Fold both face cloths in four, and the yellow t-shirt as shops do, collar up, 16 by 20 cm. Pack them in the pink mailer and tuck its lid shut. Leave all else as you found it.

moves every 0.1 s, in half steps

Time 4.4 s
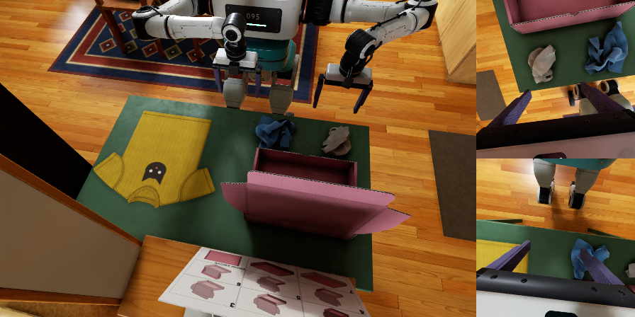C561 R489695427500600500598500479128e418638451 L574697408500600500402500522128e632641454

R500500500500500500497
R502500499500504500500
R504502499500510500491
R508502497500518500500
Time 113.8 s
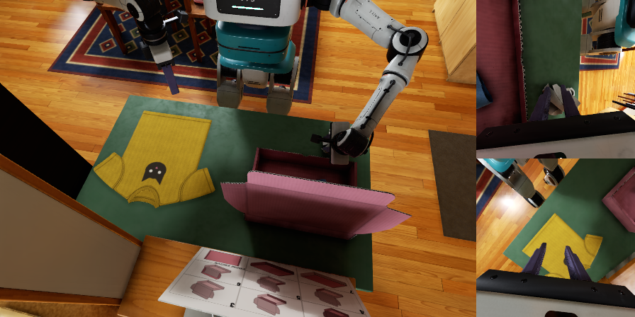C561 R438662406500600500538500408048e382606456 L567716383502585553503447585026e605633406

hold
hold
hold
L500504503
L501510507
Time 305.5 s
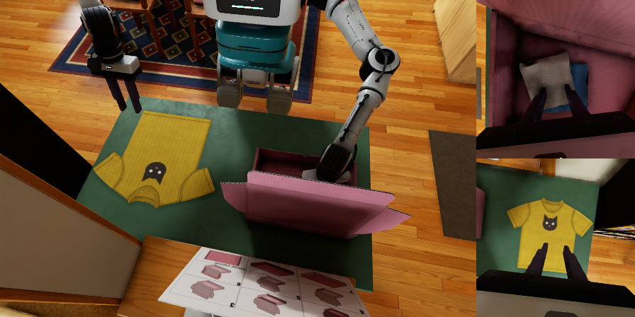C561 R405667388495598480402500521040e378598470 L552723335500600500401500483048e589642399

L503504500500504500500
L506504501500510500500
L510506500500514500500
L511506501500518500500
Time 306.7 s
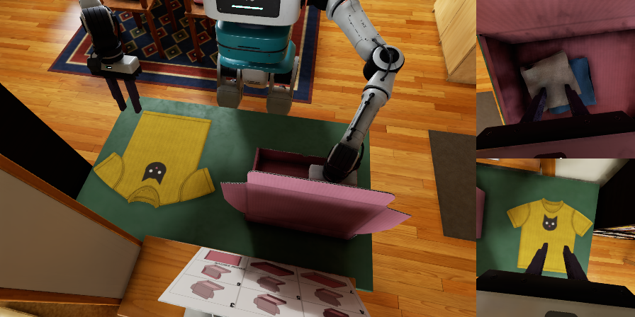C561 R405667388495598480402500521040e378598470 L557724335499600499402500518048e592642400

L511506501502508499500
hold
L507506502500502497500
hold
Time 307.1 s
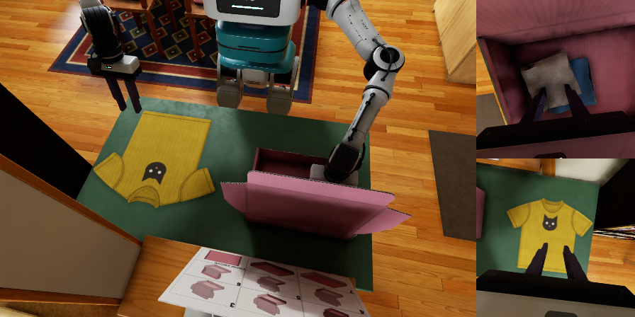C561 R405667388495598480402500521040e378598470 L558724335500600500402500521048e592642400

L504504502
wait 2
L503498500
L501496502
L492496503502492499500
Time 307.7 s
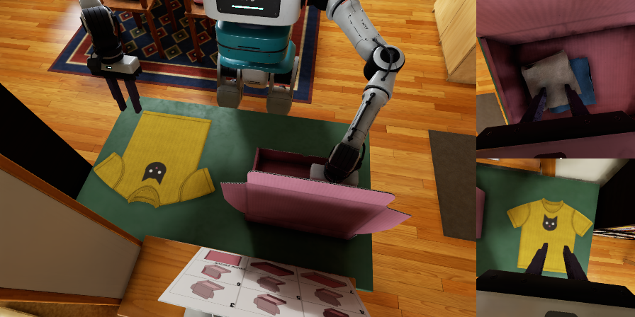C561 R405667387495598480402500521040e378598470 L558723335500600500402500521048e592642400

L482498504500484500500
L480496503500482500500
L485494504500486500500
L492482503500492500500
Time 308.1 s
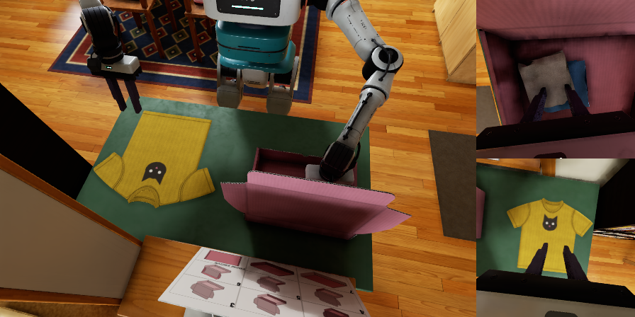C561 R405667387495598480402500521040e378598470 L554722336500600500400500509048e591641400

L498470501
L498466501500502500500
L498470504500504500500
L500472503500506500500
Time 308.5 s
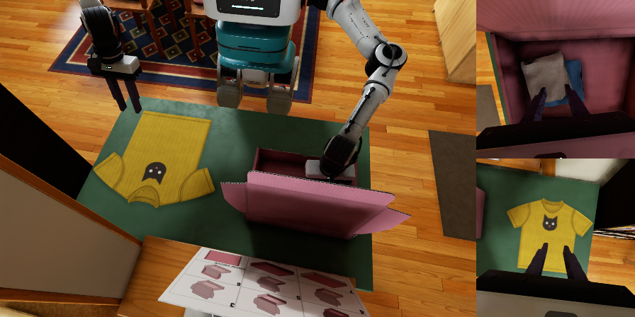C561 R405667387495598480402500521040e378598470 L554716336501600500400501509048e592639400

L500472503500506500500
L498474507500506500500
L498474507500506500500
L497472505501506502500
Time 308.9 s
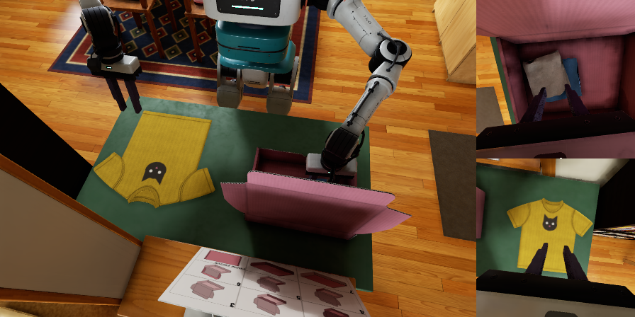C561 R405667387495598480402500521040e378598470 L553710337501600500401501514048e594636400

L495472507503506500500
L496474508502506499500
L496474508500506500500
L496476508500506500500e508482504
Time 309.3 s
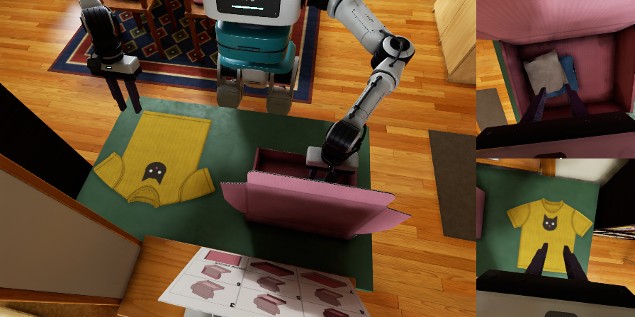C561 R405667387495598480402500521040e378598470 L552704339500600500402500518048e595634401

L496478508500506500500
L497484505
L498490504500502500500
hold
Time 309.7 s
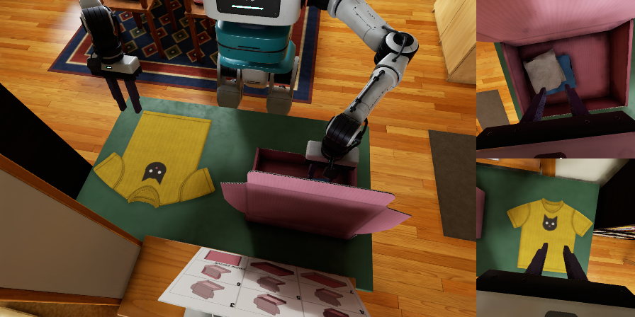C561 R405667387495598480402500521040e378598470 L552700340500600500402500521048e596632401

hold
hold
L497510505500502497495
L495522509499506496484
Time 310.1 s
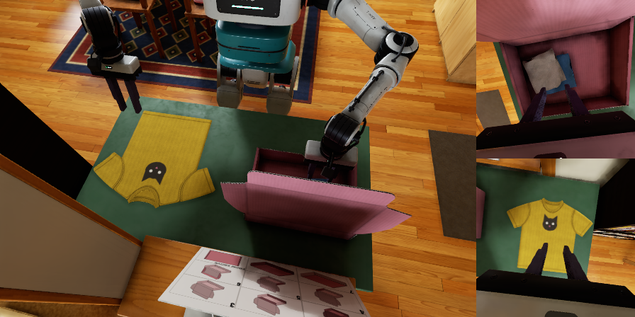C561 R405667387495598480402500521040e378598470 L551701341502600500403502523048e596632401

L491540515498510491500
L491552517497514487475
L491556515496516485500
L495558509496514488500
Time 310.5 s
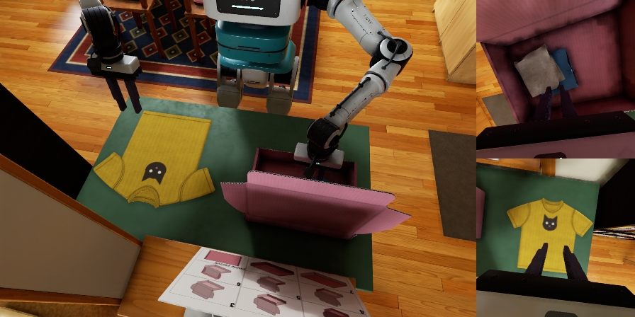C561 R405667387495598480402500521040e378598470 L550712344511599497406511533020e594636400

L498556504497508492500
L498550501
L500536500
L500522500
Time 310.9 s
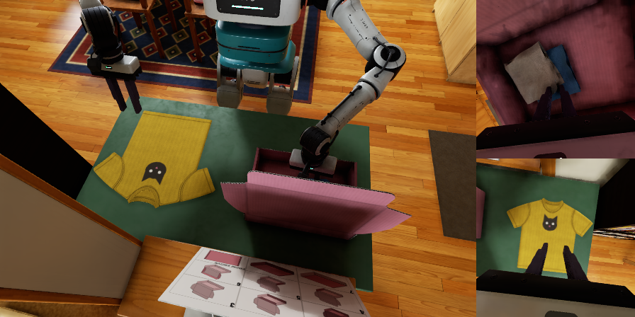C561 R405667387495598480402500521040e378598470 L549721344513599496407514534020e592640400

L500510500
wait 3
L500500500500500500493
hold
hold
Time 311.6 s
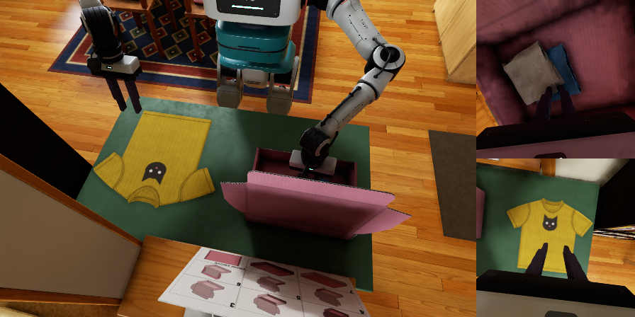C561 R405667387495598480402500521040e378598470 L549723345513599496407514534020e592641400

L500500500500500500504
L500500500500500500508
hold
L500500500500500500490
L498500501500500500493
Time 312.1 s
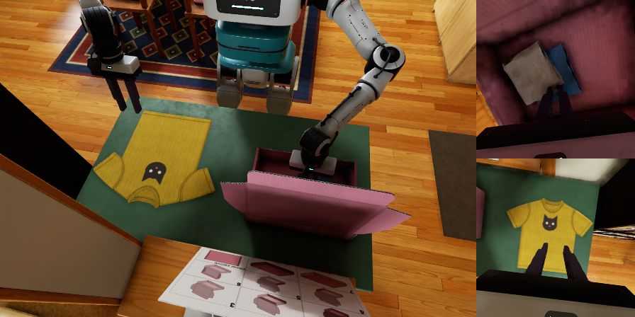C561 R405667387495598480402500521040e378598470 L549723345513599496407514534009e592641400

L496500501
L496500501
L496500501
L494500502
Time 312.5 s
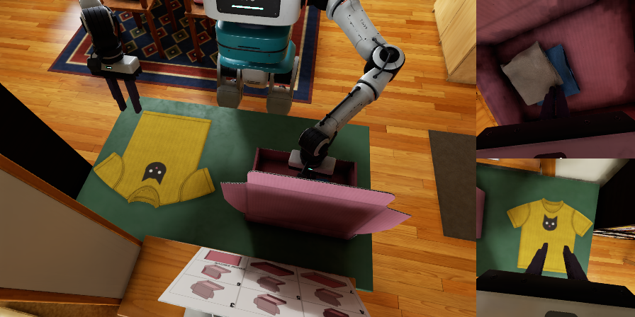C561 R405667387495598480402500521040e378598470 L549723345513599496407514534004e592641400

L494500502500500500495
hold
hold
hold
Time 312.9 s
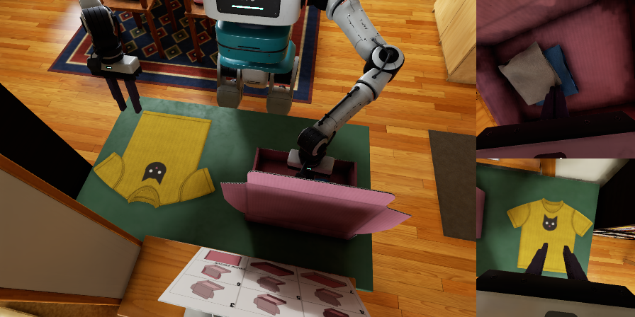C561 R405667387495598480402500521040e378598470 L548723345513599496407514534002e591641400

hold
hold
hold
L500494500499496496500
L499488498497492492500e491486495
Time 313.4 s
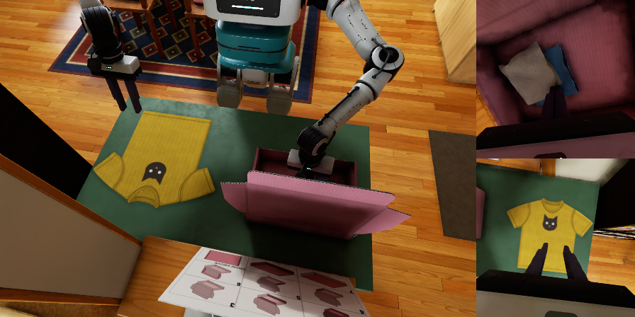C561 R405667387495598480402500521040e378598470 L548722345514599496407515533002e591641400

L496486498497492492500
L496488498498492491500
L496488498498490491500
L497490500497492492500
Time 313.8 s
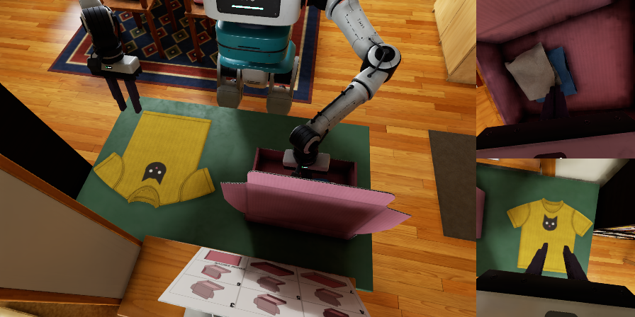C561 R405667387495598480402500521040e378598470 L547719345521598495406521527002e587639398

L500494500498494494500
hold
hold
hold
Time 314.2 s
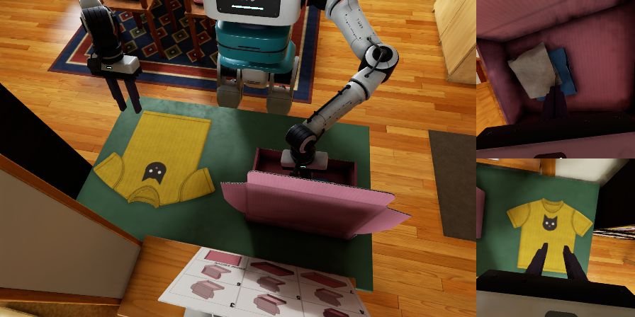C561 R405667387495598480402500521040e378598470 L547719345523597494406524524002e586638397

L498500497498498497500
L492500493497492492500
L488502489494486487500
L487504487492482483500
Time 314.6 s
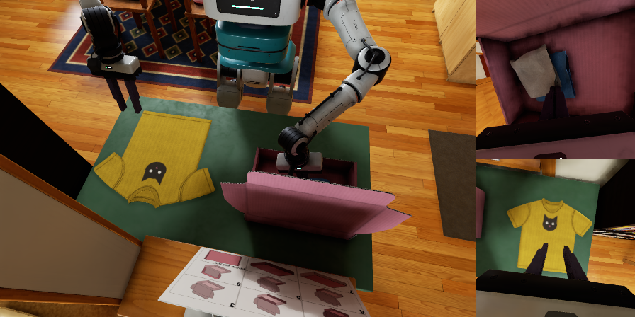C561 R405667387495598480402500521040e378598470 L545719343530595493406531516002e581639396

L488506492491480482500
L492508493492480483514
L490506497496486488500
L486500498497492492517
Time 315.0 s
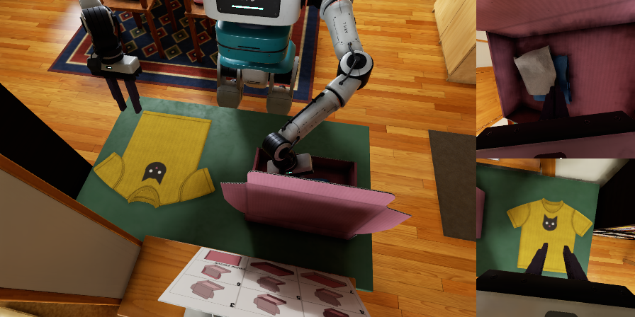C561 R405667387495598480402500521040e378598470 L543720342541591494409541503003e570640394

L478488502
L472474504500500500510
L477464503501506504500
L486462501500510510504
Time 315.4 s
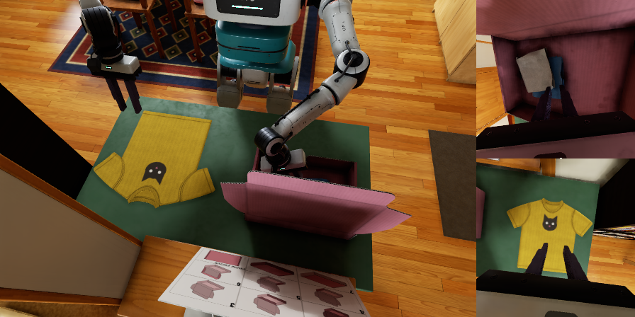C561 R405667387495598480402500521040e378598470 L538714342540591493409540504026e567639394

L494462502501516514500
L497464505502520519503e555476505
L497462510503520520500e556472506
L499460511503520520504
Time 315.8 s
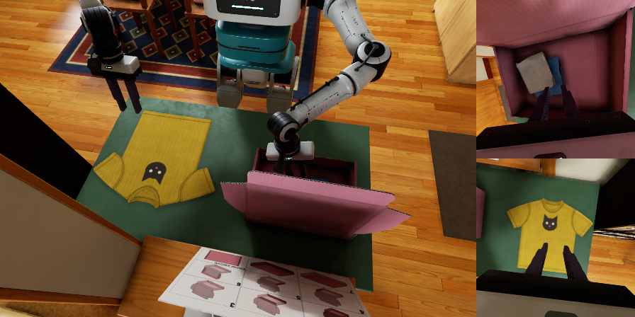C561 R405667388495598480402500521040e378598470 L537706344526596489406527518033e578633395

L500460513503520520500
L503460513503520520500
L502462516504518518500
L502466516504516515503
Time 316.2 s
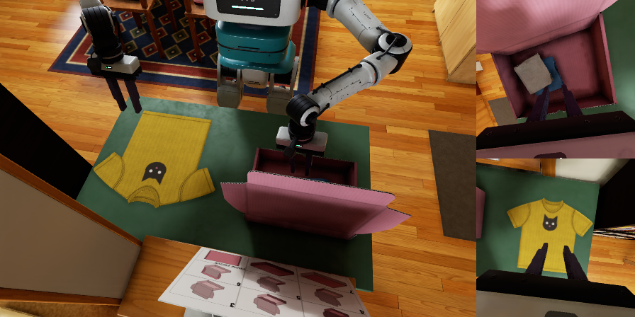C561 R405667387495598480402500521040e378598470 L537697347510599488406513533036e591630398

L502476512502512512500
L502484506501508507500
L500492503
hold
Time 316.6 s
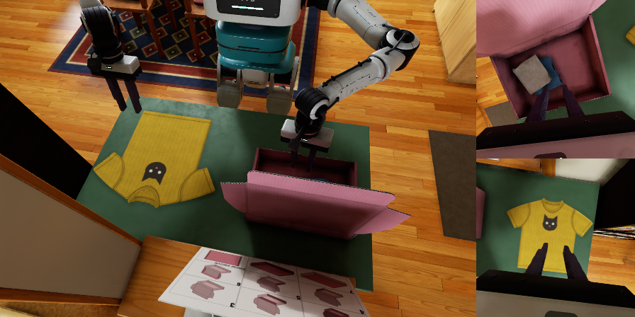C561 R405667387495598480402500521040e378598470 L538694348505599488408509538035e595629400

hold
hold
B501500500
B510500500
B523500500
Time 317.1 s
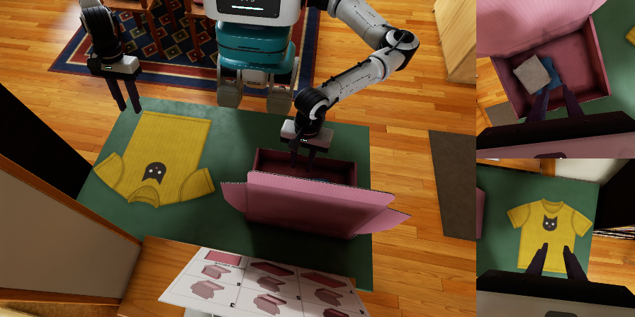C561 R405666387495598480402500521040e378598468 L537694347505599488408509537035e595629399

B532500500
B530500500
B517500500
L501496504
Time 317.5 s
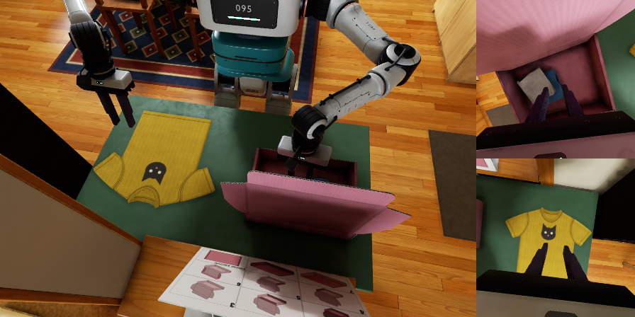C561 R402667374495598480402500521040e375598457 L535695335505599489408509537035e592629387

hold
L501498502
hold
hold
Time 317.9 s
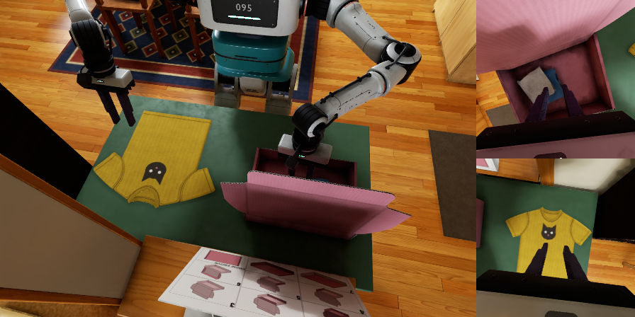C561 R403667375495598480402500521040e376598458 L535694336505599488408509537035e592629388

hold
R496506498500496500500 L489498509498504501500
R493514495500492500500 L475496517497510505500
R488522492497486500500 L456492528493516508500
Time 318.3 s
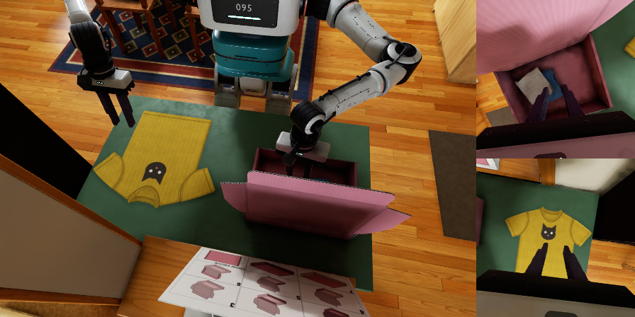C561 R402668375496598480402500519040e375599457 L533694337504599487408509539035e593629388

R484528490497480500500 L441492534493520511503
R483532488497476500500 L435492537493522511500
R483534485497476500500 L433494535492524512500
R483532485496478501500 L432496531493524513500
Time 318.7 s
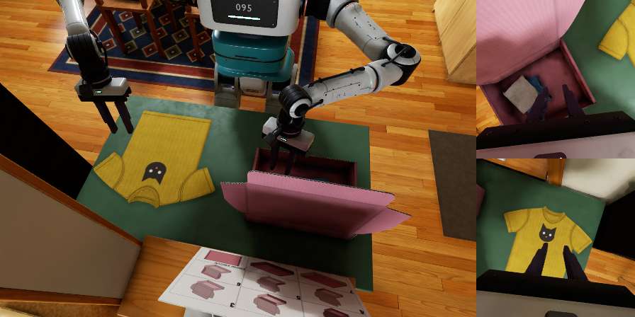C561 R399675372500597477400500502040e373604458 L519692345493598481416504555039e593631388

R483530485496478501500 L431498526493524513500e488500494
R483530485497478500500 L431498522492524512500
R483528485497478500500 L432498521492522512500
R483528485497478500500 L431500519494522512500
